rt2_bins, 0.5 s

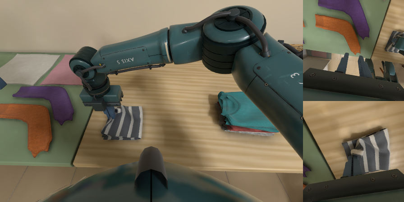R 403 140 28, 0 -6 -100, -6 -100 6, 2. L 360 371 213, -1 1 -100, -9 -100 -1, 28. Base. Head 0 48. Camera 108 0 430, 67 0 -74, 0 -100 0

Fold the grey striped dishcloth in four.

0 128 135 129 128 128 128 191 128 128 128 128 128 128 189 128 128 128 128 128
